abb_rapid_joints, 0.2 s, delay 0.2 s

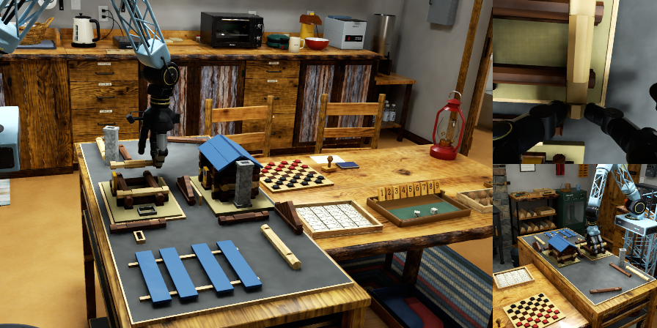R joints 17 31 28 125 -24 32 -62, 570 63 969, -4 2 -100, -1 100 2, 17, tips 0 -21 175, 30 94 176, 0 20 177, -30 95 176. Torso joints 578. Camera 226 -1469 1564, 37 86 -36, 93 -37 7
MoveAbsJ [17.2,31.3,27.7,124.6,-24.3,31.7,-62.2], vmax, fine, tool0;
g_MoveTo 17.2;
Set_thumb [0.0,-20.8,174.8];
Set_index [30.3,94.1,176.3];
Set_middle [0.0,19.7,177.3];
Set_ring [-30.3,95.0,176.5];
Set_torso [578.0];

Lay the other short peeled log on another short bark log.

MoveAbsJ [16.2,32.5,26.5,124.9,-25.6,30.1,-61.2], vmax, fine, tool0;
g_MoveTo 2.3;
Set_thumb [0.0,1.3,164.8];
Set_index [30.3,94.0,176.4];
Set_middle [0.0,-16.3,159.3];
Set_ring [-30.3,94.9,176.6];
